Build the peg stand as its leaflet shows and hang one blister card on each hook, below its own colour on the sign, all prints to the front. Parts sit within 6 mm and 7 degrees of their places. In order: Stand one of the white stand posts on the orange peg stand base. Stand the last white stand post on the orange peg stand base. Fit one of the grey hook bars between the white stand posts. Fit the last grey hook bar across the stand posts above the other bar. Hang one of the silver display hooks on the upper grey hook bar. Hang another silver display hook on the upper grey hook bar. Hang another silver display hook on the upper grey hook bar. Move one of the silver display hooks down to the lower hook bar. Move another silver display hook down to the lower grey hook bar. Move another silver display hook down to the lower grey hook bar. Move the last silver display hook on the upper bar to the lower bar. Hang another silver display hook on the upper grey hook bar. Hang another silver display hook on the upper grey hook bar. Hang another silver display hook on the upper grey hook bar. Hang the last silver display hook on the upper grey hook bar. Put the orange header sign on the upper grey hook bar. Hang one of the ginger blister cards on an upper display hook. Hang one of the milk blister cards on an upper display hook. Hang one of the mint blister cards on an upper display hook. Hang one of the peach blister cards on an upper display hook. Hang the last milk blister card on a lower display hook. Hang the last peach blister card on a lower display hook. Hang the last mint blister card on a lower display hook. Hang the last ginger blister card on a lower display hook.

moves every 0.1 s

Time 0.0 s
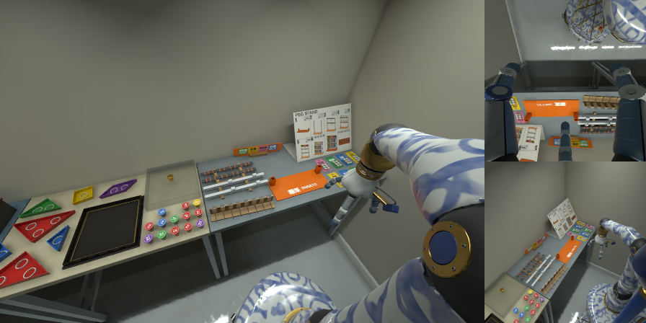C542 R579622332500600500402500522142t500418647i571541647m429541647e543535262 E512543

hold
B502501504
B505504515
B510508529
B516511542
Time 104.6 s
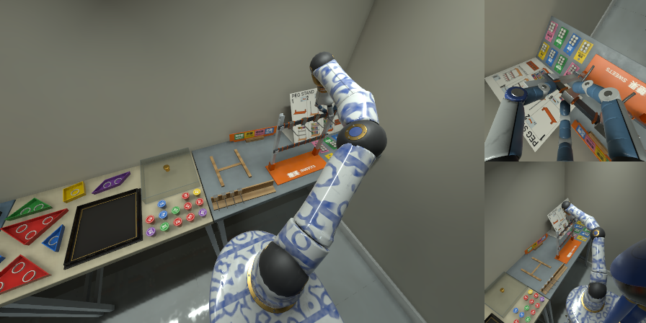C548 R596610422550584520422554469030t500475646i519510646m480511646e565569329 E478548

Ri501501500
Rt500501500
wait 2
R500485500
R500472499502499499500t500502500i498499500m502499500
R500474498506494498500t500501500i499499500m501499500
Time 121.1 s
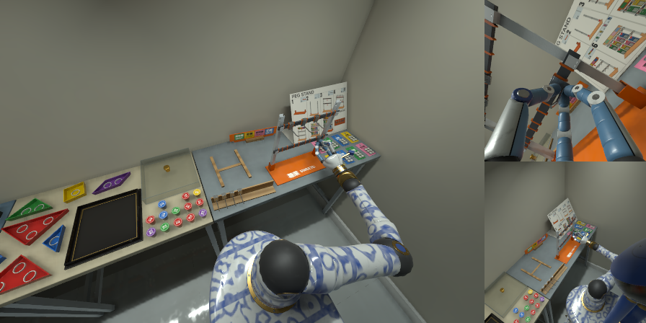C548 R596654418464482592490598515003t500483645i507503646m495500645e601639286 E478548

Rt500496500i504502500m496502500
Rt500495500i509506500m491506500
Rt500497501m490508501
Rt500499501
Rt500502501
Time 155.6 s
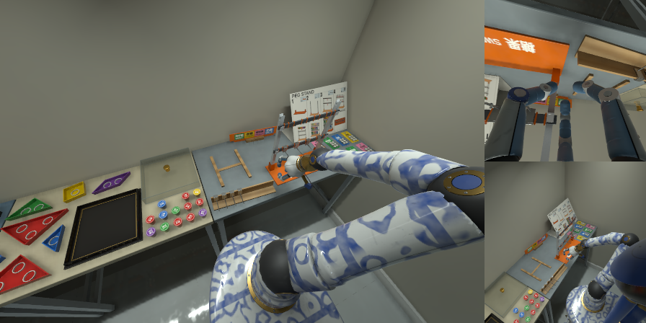C548 R542655379473583548404478485029t500477646i520511647m480511647e577556283 E478548

R481503503489496485500
R479503503490497484500
R476504502491497483500
R474504501492497482500
R471504499493498481500
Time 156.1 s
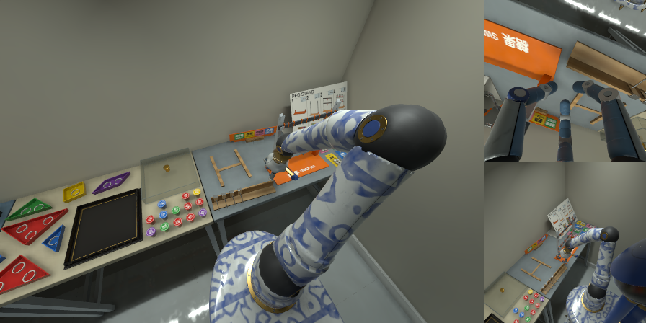C548 R530658379498595531402505480029t500477646i520511647m480511647e551543301 E478548

R468505498493499481500
R465506496494499481500
R463506493495499481500
R460507489496500481500
R457508485497500481500
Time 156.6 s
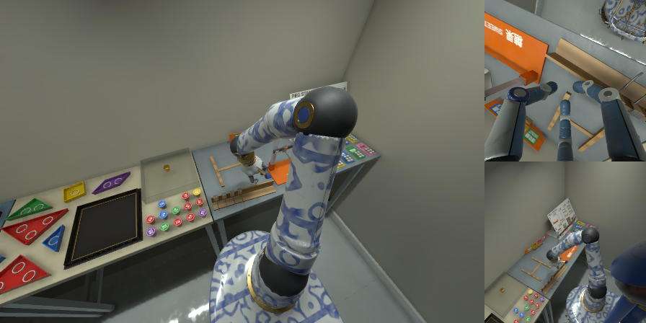C548 R511662375531593522409536478029t500477646i520511647m480511647e531544317 E478548

R457507483497500482500e466520535
R459507481497501483500
R467506483498501487500
R476504487498501491500
R488502492499500495500
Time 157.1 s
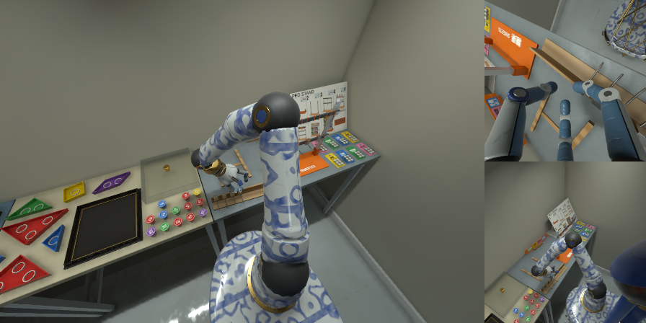C548 R495665366553583517421556476029t500477646i520511647m480511647e514553331 E478548

hold
hold
R500500500
hold
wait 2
R500510498500499501500
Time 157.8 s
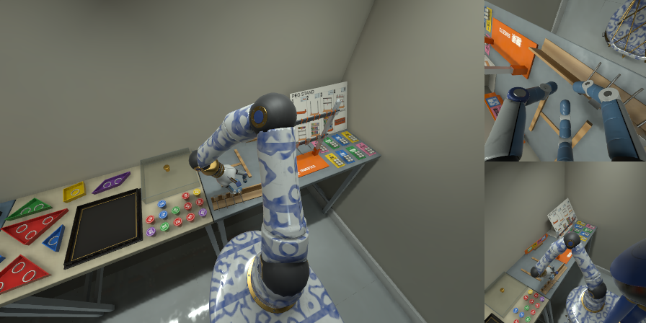C548 R495665366554583518421556476029t500477646i520511647m480511647e513554331 E478548

R500520497499498502500
R500522498
R500517499500499501500
R500510499
hold
